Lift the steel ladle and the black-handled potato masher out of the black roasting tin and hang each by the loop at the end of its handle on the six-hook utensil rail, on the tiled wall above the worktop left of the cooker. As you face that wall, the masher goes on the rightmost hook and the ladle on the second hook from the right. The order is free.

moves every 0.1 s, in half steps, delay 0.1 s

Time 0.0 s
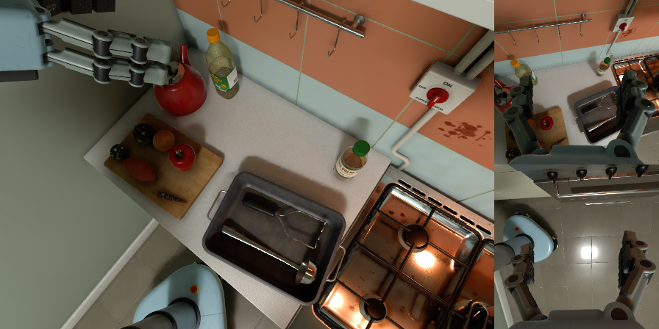C569 R513663137519595525578501438104e428637113 L464552311564558550562498422104e357528321

hold
R500504500 L500504500e500506500
R500518500e500520500 L500518500e500520500
R500536500e500536500 L500536500e502540501
R498550499e497546501 L498550499e505560508
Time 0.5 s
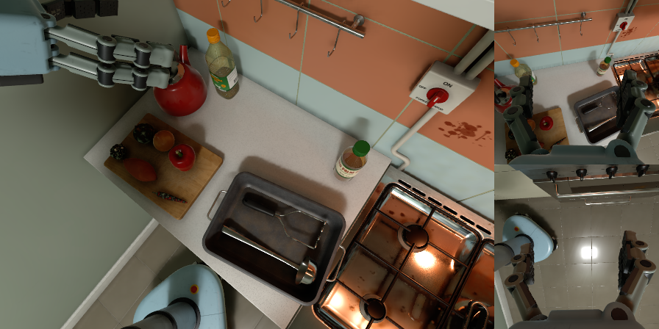C569 R513665137519595525578501438104e428639113 L464555311564558550562498422104e358530321

R500556500e496548500 L498556499e511576513
R500550500e497546501 L498550499e507564509
R500542500e500544500 L500544500e500544500
R498530499e503542499 L499530502e489514487
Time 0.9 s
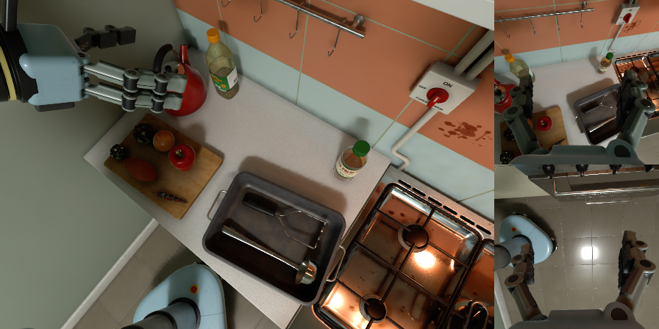C569 R513676138519595525578501438104e428648113 L464565311565558550562498422104e359543323

Re503528499 L498516499e489498487
hold
hold
hold
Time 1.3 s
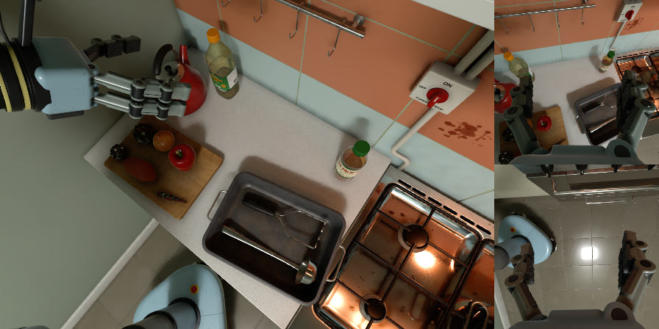C569 R513679137519595525578501438104e428654113 L464568311564558550562498422104e357544321

hold
hold
L518512509495496492500
R500500500 L537528520491492483495
